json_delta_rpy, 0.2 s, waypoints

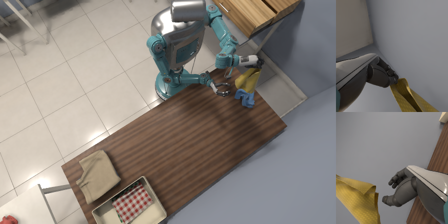R 573 50 287, 60 68 42, 75 -66 0, 36, tips 15 21 125, 21 72 126, 4 73 126. L 616 118 581, 47 68 -57, -33 -46 -82, 0, tips 13 -41 124, 21 -48 125, 4 -51 125. Base. Camera 783 -613 1487, -24 16 -96, 55 83 0

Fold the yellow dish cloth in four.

{"right": {"thumb": {"thumb_x": -0.2, "thumb_y": 0.1, "thumb_z": 0.0}}, "left": {"position": {"x": -0.3, "y": -0.2, "z": -0.1}, "thumb": {"thumb_x": 6.7, "thumb_y": -32.9, "thumb_z": -17.0}, "index": {"index_x": -3.3, "index_y": 20.8, "index_z": -11.0}, "middle": {"middle_x": 0.9, "middle_y": 10.5, "middle_z": -6.4}}, "base": {"forward": 0.0, "left": -0.2, "turn_left": 0.0}}
